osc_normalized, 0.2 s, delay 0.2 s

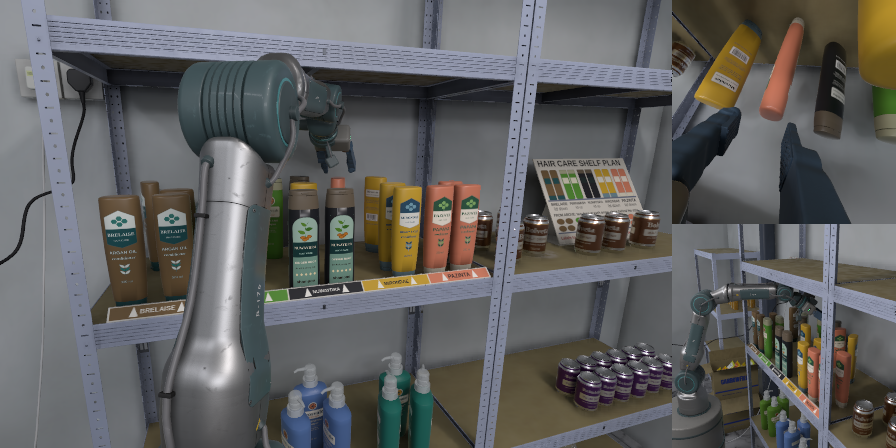R 657 -293 1266, 77 -28 -58, 34 94 0, 53. Base. Camera -298 -29 1333, 93 -28 -22, -29 -96 1

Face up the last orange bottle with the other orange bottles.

[0.041, -0.012, -0.054, 0.019, 0.052, 0.000, -0.18, 0.000, 0.000, 0.000]
